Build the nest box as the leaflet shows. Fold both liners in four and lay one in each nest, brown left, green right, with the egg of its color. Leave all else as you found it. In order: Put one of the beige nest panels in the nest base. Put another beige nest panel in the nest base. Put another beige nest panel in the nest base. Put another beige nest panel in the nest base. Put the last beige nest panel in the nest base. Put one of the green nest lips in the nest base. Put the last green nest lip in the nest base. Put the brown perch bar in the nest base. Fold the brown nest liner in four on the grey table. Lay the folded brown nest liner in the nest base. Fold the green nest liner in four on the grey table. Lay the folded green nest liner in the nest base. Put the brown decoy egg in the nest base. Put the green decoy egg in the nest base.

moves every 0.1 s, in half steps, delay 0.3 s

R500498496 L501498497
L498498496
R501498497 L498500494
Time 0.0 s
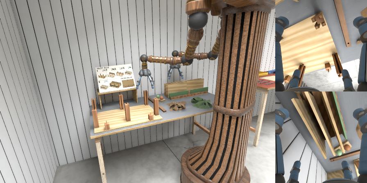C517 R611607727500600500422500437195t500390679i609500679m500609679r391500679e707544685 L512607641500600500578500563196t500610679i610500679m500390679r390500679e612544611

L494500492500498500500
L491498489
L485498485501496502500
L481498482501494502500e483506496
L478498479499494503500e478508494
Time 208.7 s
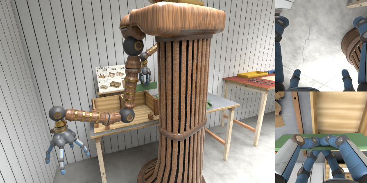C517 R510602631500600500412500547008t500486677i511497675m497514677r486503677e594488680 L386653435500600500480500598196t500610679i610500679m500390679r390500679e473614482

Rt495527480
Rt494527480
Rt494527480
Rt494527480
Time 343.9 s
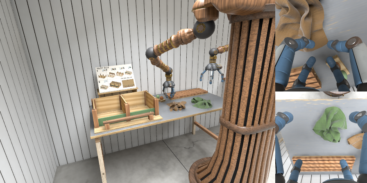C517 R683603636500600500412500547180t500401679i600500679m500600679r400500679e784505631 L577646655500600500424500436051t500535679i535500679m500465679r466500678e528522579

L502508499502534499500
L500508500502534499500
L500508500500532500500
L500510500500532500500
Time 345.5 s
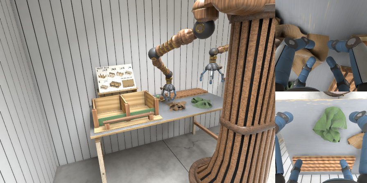C517 R683603636500600500412500547180t500401679i600500679m500600679r400500679e784505631 L577656657500600500404500527051t500535679i535500679m500465679r466500678e533523584

L501522497
L499516498
L501510497
hold
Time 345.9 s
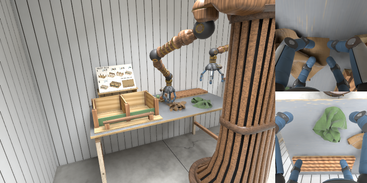C517 R683603636500600500412500547180t500401679i600500679m500600679r400500679e784505631 L577662657500600499405501532051t500535679i535500679m500465679r466500678e536527585

L499500498
hold
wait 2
L500500496
L500506496
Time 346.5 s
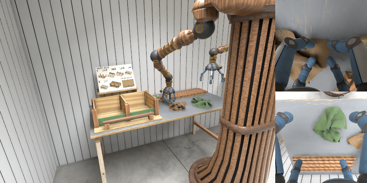C517 R683603636500600500412500547180t500401679i600500679m500600679r400500679e784505631 L578664657500600500405500532051t500535679i535500679m500465679r466500678e537529585

L500510496
L500510496
L500508496
L498506496
L498506496
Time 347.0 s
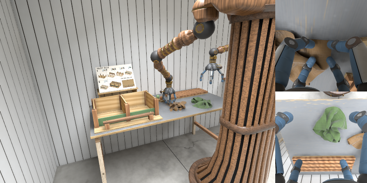C517 R683603636500600500412500547180t500401679i600500679m500600679r400500679e784505631 L578666657500600499405500532051t500535679i535500679m500465679r466500678e538530585

L499506498
L501506497
L501504497
L501504497
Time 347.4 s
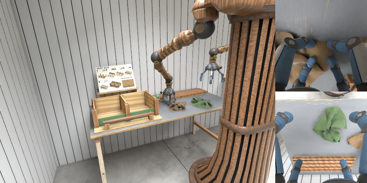C517 R683603636500600500412500547180t500401679i600500679m500600679r400500679e784505631 L578668656500600500405500532051t500535679i535500679m500465679r466500678e539531584

L501498497
hold
L499500498
hold
hold
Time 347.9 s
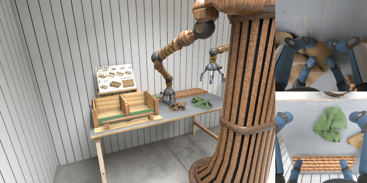C517 R683603636500600500412500547180t500401679i600500679m500600679r400500679e784505631 L578668656500600499405500532050t500535679i535500679m500465679r466500678e539532584

hold
hold
L499502498
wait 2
Lt500497499i495500498m500505498r504500499
L501504497t500490496i484500493m500516493r515500494
Lt500483492i475500488m500526488r524500488
Lt500484492i476500488m500524488r524500488
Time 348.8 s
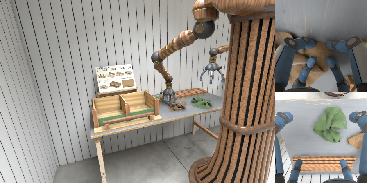C517 R683603636500600500412500547180t500401679i600500679m500600679r400500679e784505631 L578668656500600499405500532050t500534679i535500679m500465679r466500678e539532584

Lt500492497i489500495m500512495r511500495
L499498498t500514507i520500510m500479510r480500510
L499500498t500514509i520499511m500480511r481499511
L499502498m500484508
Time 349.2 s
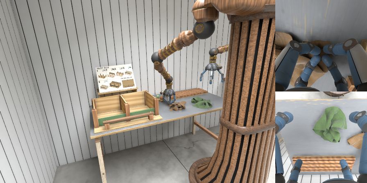C517 R683603636500600500412500547180t500401679i600500679m500600679r400500679e784505631 L578669656500600500405500532011t500518671i512500668m500488669r487500669e539532584

Lt500504502i501500501m500500501r499500501
Lt500495498i488500495m500514494r513500495
L498504496t500488494i479500489m500523488r522500489
Lt500489495i482500491m500519490r518500490
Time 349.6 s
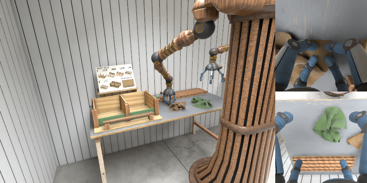C517 R683603636500600500412500547180t500401679i600500679m500600679r400500679e784505631 L578668656500600500405500532034t500526677i527500677m500473678r473500677e540532584

Lt500490495i486500492m500514492r514500492
L499500498t500496499i492499497m500508497r507499497
Lt500494498i490499495m500510495r510499495
Lt500494497i489499494m500511494r511498494
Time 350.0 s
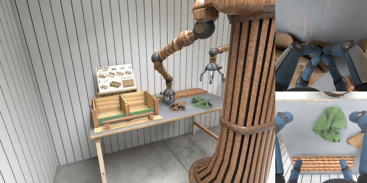C517 R683603636500600500412500547180t500401679i600500679m500600679r400500679e784505631 L578669656500600500405500532007t500516672i511501670m500490670r489501670e540533584

L499500498t500494497i490499494m500510494r510498494
L499502498t500497499i494498497m500507497r506498497
Lt500499500i497498499m500503499r503498499
L501502497t500502502i499499501m500501501r500499501
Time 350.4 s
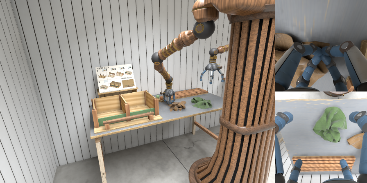C517 R683603636500600500412500547180t500401679i600500679m500600679r400500679e784505631 L578669656500600500405500532004t500514672i510502670m500491671r490502671e540533584

Lt500496498i492499496m500509495r508499496
Lt500493497i487499493m500513492r513499493
Lt500491495i486499491m500515490r514499491
Li486499491m500515490r514499491
Li486499491m500516490r514499491
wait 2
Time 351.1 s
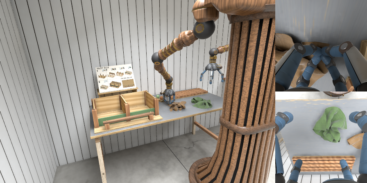C517 R683603636500600500412500547180t500401679i600500679m500600679r400500679e784505631 L578669656500600500405500532003t500513673i509501672m500490672r490501672e540533584

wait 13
L499500498
L500500496
L500496496t500491495
L501490497
L499482498
L499478498i485499491r515499491
L498478496
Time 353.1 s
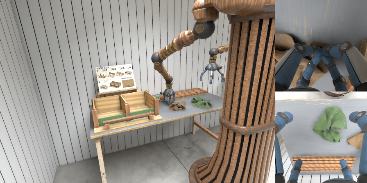C517 R683603636500600500412500547180t500401679i600500679m500600679r400500679e784505631 L578669656500600500405500532003t500513673i509501672m500490672r490501672e540533584

L500482496t500505506i507499507m500494507r493499507
Li506499506m500494506r494499506
Lt500502504i504499505m500497505r496499505
Lt500496501i498499502m500503502r502499502
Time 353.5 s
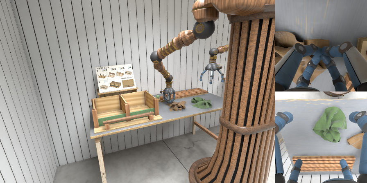C517 R683603636500600500412500547180t500401679i600500679m500600679r400500679e784505631 L578665656500600500405500532004t500513674i509501673m500490673r490501673e538530584

Lt500494499i496500500m500505500r504500500
Lt500494500i494500500m500506500r506500500
Lt500498500i499500500m500502500r501500500
Lt500506500i507500499m500493499r494500499
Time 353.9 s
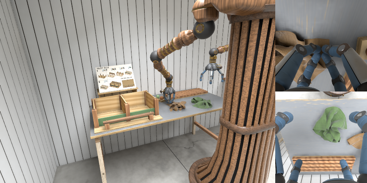C517 R683603636500600500412500547180t500401679i600500679m500600679r400500679e784505631 L578664656500600500405500532009t500515679i514500679m500487680r486500679e537530584

L500498496t500515500i512500498m500487498r488500498
L502498495t500517500i517500499m500483499r483500499
Lt500517499i519500500m500481500r481500500
L503500497t500516499i519500501m500481500r481500501
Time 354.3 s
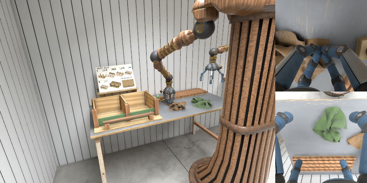C517 R683603636500600500412500547180t500401679i600500679m500600679r400500679e784505631 L578664656500600500405500532011t500516679i515500679m500486679r485500679e537530584

Lt500515500i518500501m500482501r482500501
Lt500510500m500488500
L500498496
L502498495i502500500r498500500
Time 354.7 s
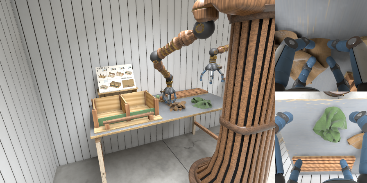C517 R683603636500600500412500547180t500401679i600500679m500600679r400500679e784505631 L579664656500600500405500532055t500538679i537500679m500464678r463500679e537530584

Lm500499500
L503500497
hold
L502500495
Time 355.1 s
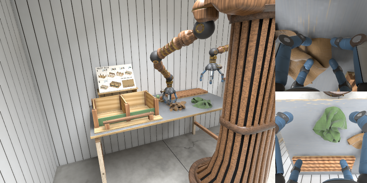C517 R683603636500600500412500547180t500401679i600500679m500600679r400500679e784505631 L579664655500600500405500532071t500545679i546500679m500455679r454500679e537530584

hold
L502498495
hold
L501504497
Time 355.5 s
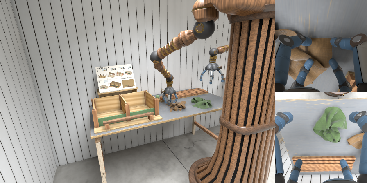C517 R683603636500600500412500547180t500401679i600500679m500600679r400500679e784505631 L579665655500600500405500532072t500546679i546500679m500455679r454500679e537530584

L499510498
L501512497
L501512497
hold
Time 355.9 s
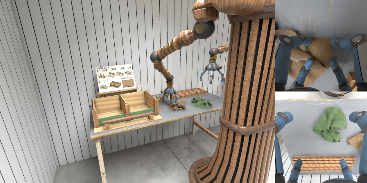C517 R683603636500600500412500547180t500401679i600500679m500600679r400500679e784505631 L580666655500600500405500532072t500546679i546500679m500455679r454500679e537530584

L498502496
hold
hold
hold
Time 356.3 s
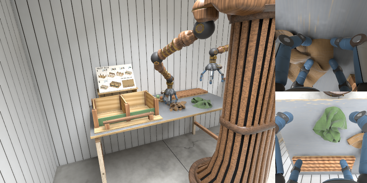C517 R683603636500600500412500547180t500401679i600500679m500600679r400500679e784505631 L580668655500600500405500532071t500546679i546500679m500455679r454500679e538532583

hold
L499500498m501499501
L499502498
hold
L499504498
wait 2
L498504496m500498501r499499500
hold
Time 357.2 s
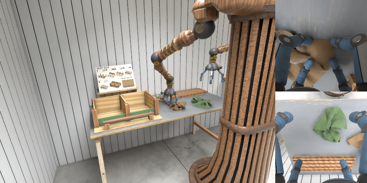C517 R683603636500600500412500547180t500401679i600500679m500600679r400500679e784505631 L580668655501600500405501532071t500546679i546500679m500455679r455500679e538533583

hold
Lr499500500
hold
Lr499500500
hold
L498506496r499500500
Li501500500
L498504496
Lm501497501
hold
Lr499500501
hold
Lt500499500i499500500m500499501
Lt500496499i494500499m500505499r506500499
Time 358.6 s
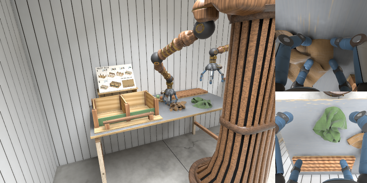C517 R683603636500600500412500547180t500401679i600500679m500600679r400500679e784505631 L580668655501600500405501532072t500545679i546500679m500454679r454500679e538533583

Lt500488496i483500494m500516494r516500494
Lt500483493i475500490m500525490r525500490
Lt500488496i483500494m500518494r517500494
L501500497t500497500i497500500m500504500r504500500
L501502497t500503503i506500504m500495504r494500504
Lt500504503i507500505m500493505r493500505
